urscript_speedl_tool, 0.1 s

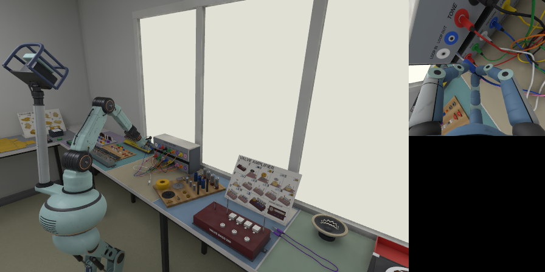R -452 704 1773, 42 77 48, -40 63 -66, 12, tips 0 -25 146, 9 1 143, -9 1 143. Base. Camera 857, 1 31 95, 100 -2 0

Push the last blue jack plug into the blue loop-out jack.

speedl(in_tool([0.017, -0.022, 0.011, 0.04, 0.16, 0.16]), a=5)
rq_move(255)
set_thumb([0.000, 0.000, 0.000])
set_index([0.000, 0.000, 0.000])
set_middle([0.000, 0.000, 0.000])
set_base([0.000, 0.000, 0.00])
